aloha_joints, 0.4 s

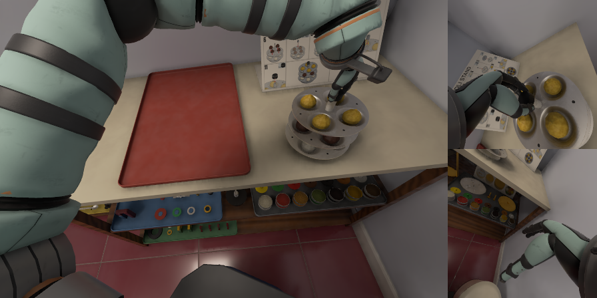R joints 14 143 -58 144 -42 -19 172, 304 -408 45, -8 7 -99, 100 -1 -8, 81, tips 13 -10 103, 18 89 104, 3 90 105. L joints 126 35 -100 82 -109 58 -139, 607 -58 177, 1 1 -100, -90 43 0, 22, tips 13 -23 104, 20 -58 105, 6 -58 105. Torso joints 153. Base. Head 22 41. Camera 197 30 473, 51 28 -81, 36 -93 -9
[2.202, 0.602, -1.750, 1.437, -1.903, 1.008, -2.428, 0.28, 0.013, -0.023, 0.104, 0.020, -0.058, 0.105, 0.006, -0.058, 0.105, 0.244, 2.496, -1.011, 2.518, -0.733, -0.332, 3.005, 1.00, 0.013, -0.010, 0.103, 0.018, 0.089, 0.104, 0.003, 0.090, 0.105, 0.153, 0.000, 0.000, 0.000, 0.381, 0.720]

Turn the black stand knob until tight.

[2.106, 0.653, -1.651, 1.394, -1.705, 0.910, -2.894, 0.09, 0.013, -0.031, 0.101, 0.020, -0.054, 0.104, 0.006, -0.054, 0.103, 0.244, 2.497, -1.011, 2.518, -0.733, -0.332, 3.005, 1.00, 0.013, -0.010, 0.103, 0.018, 0.089, 0.104, 0.003, 0.090, 0.105, 0.153, 0.000, 0.000, 0.000, 0.381, 0.720]
